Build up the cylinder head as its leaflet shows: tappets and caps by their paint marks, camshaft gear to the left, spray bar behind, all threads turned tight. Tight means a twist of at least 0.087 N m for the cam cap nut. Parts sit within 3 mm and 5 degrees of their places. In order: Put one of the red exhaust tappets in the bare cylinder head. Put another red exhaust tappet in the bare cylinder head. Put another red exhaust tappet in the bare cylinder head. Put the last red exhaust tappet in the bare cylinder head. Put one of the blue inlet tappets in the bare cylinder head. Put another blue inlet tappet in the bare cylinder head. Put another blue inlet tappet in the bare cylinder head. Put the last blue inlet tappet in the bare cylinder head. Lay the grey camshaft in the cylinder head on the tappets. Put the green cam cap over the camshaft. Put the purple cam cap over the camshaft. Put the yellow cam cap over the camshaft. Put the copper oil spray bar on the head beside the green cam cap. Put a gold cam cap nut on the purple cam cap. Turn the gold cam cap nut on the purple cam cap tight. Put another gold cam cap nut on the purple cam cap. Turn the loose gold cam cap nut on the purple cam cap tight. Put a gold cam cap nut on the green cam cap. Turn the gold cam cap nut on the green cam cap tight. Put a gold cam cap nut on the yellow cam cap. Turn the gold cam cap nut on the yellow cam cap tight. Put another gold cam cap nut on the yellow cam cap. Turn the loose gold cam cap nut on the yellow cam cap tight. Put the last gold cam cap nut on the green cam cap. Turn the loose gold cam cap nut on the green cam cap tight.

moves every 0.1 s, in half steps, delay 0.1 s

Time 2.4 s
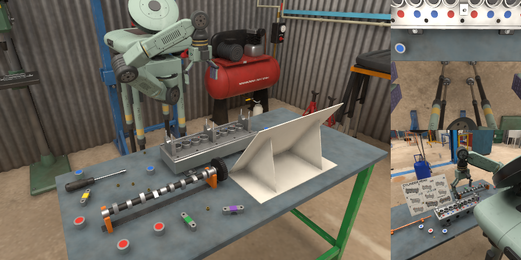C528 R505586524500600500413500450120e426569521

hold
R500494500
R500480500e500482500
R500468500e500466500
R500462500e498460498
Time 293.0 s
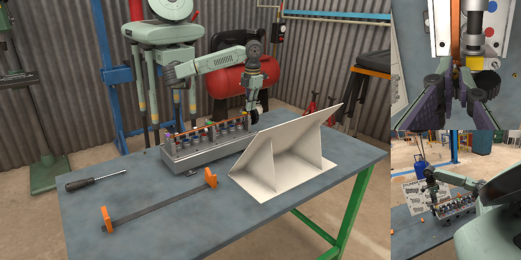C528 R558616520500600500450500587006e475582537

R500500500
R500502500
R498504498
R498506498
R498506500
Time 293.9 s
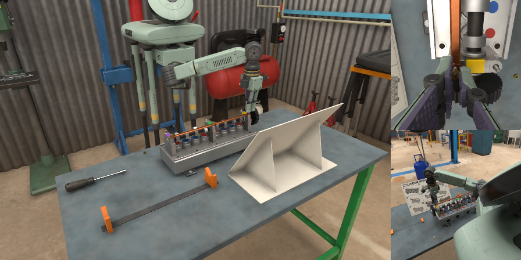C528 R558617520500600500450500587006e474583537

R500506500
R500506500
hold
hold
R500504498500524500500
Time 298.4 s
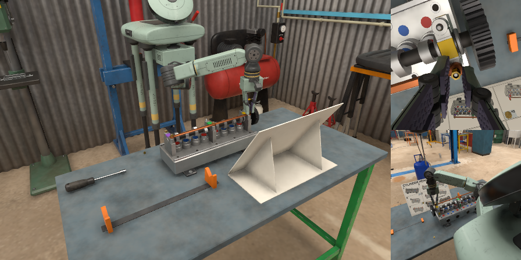C528 R558619519500600500596500529014e474583537

R500500500498394500500
R500500500498394500500
R500500500500394500500e500494502
R500502500500394502500
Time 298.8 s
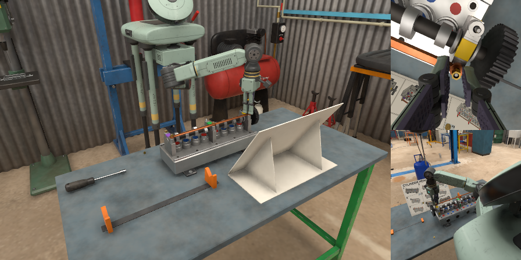C528 R558619519500600500549500587014e474585536

R498498500500394500500
R500500500500400500500e498498500
R500502500500414500500
R498498502500438500500e498492502
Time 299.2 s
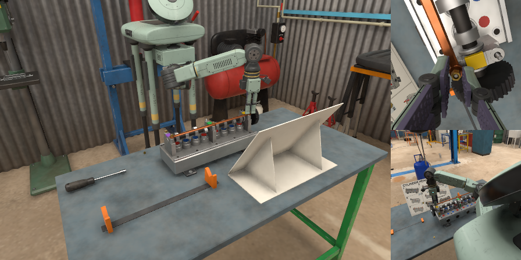C528 R558619519500600500476500597014e474585536

R500500502500468500500
hold
hold
hold
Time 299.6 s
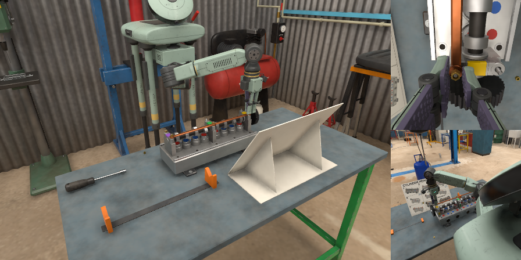C528 R558619520500600500449500586014e474584537

R498500500500500500492
hold
R500500500
hold
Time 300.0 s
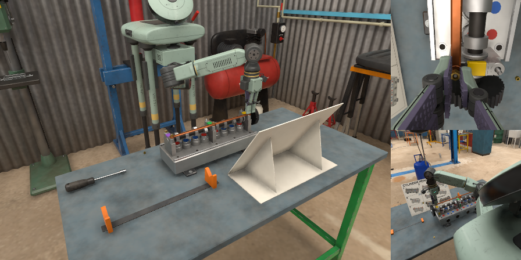C528 R558619520500600500449500586008e473584537

hold
hold
R500500498500510500500
R500498500500534500500
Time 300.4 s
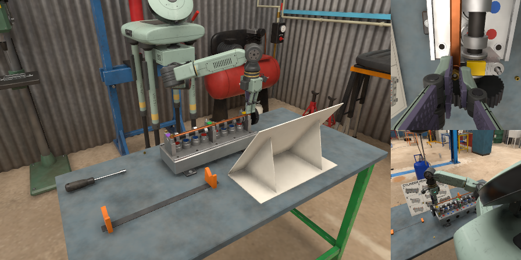C528 R558619520500600500450500587007e473584537

R500496500500562500500
R500496500500586500500
R500496500500600500500
R500496500500606500500
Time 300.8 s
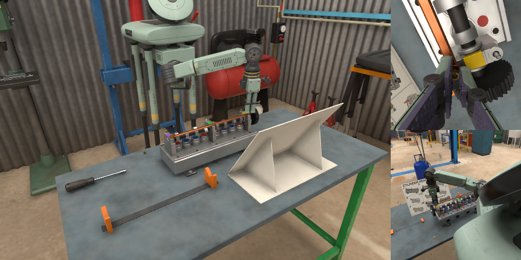C528 R558619520500600500496500600007e473581538

R500496500498606500500
R500498498498606500500
R500498498500604500500e500478510
R500498498500606500500e502498502
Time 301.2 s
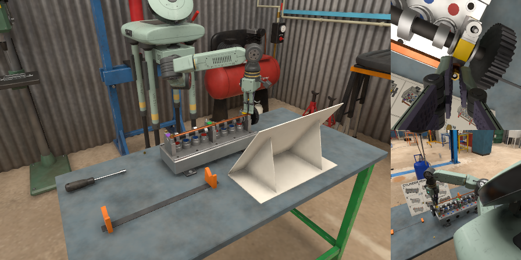C528 R559619520500600500566500575007e472576540

R500498498500608500500
R500498498500606500500e502504498
R500498498498606500500e502502498
R500498498500606500500
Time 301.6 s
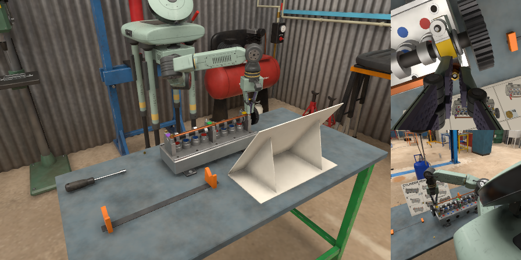C528 R559619520500600500600500509007e472575541

R498498498500608500500e500500500
R498498498500606500500
R498498498500600502500e503508495
R498498500500584502500e503508495
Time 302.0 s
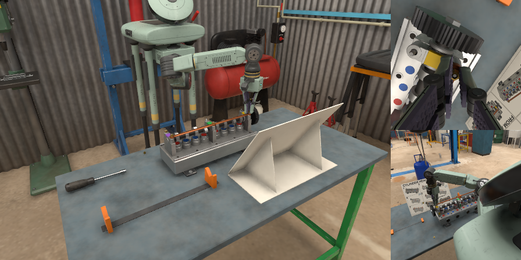C528 R559619519500600500578500437007e472574541

R498498500500562500500
R498498500498530500500
hold
hold
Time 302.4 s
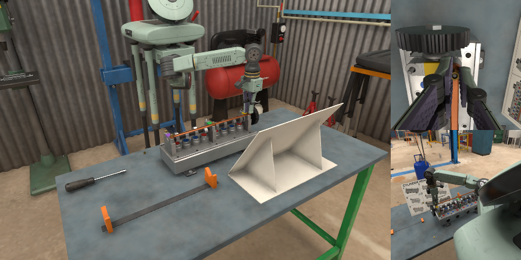C528 R558619519500600500550500413007e472575540

R500498500500500500508
hold
hold
hold
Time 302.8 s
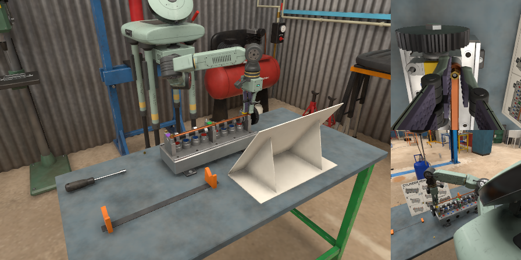C528 R558618519500600500550500413014e472575541

R500500500500498500500
R498498500500478500500
R498496502500454500500
R500498502500428500500
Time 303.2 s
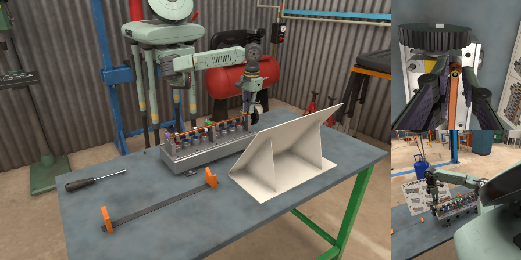C528 R558618519500600500558500419015e472575540

R500500502500406500500
R500500500500396502500
R500500500500392502500
R500500500500392500500e508534486
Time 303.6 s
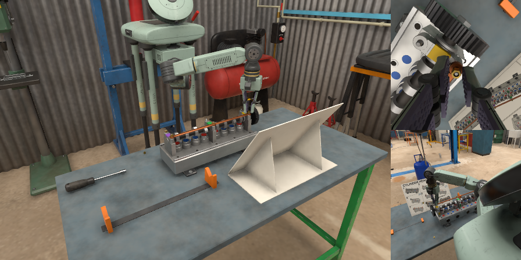C528 R558618520500600500596500472015e473579539

R500500500500392500500
R500500500500396500500e503514495
R500500500500392500500e500494502
R500500500500394500500
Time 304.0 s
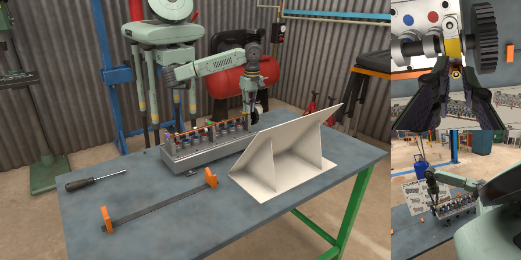C528 R558618520500600500588500547015e474584537

R500500500500394500500
R500502500500392500500e500498500
R500500500500392500500
R500498500500394500500e502500500
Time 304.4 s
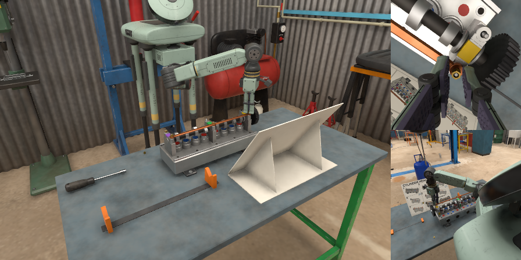C528 R558618519500600500531500595015e474584536

R500500500500394500500e498492502
R500502500500406500500
R498500502500426500500
R498500502500454500500
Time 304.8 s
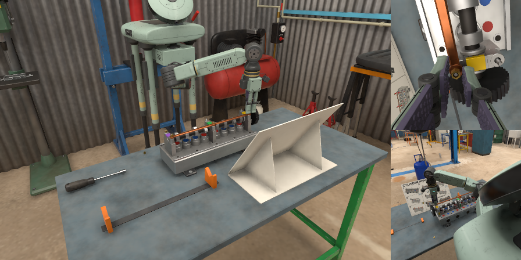C528 R558618520500600500463500593015e474583537

R500500500
R500500500500496500500
hold
R500500500500500500492
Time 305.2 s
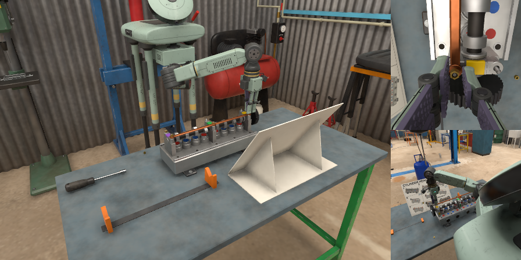C528 R558618520500600500450500587015e474585536

hold
hold
hold
R500498500500502500500
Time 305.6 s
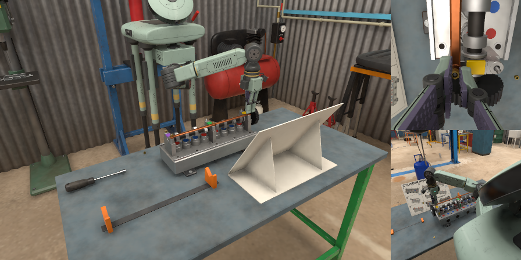C528 R558618520500600500450500587007e474585536

R500500500500520500497
R500500500500546500500
R502502500500574500500
R502502500500594500500
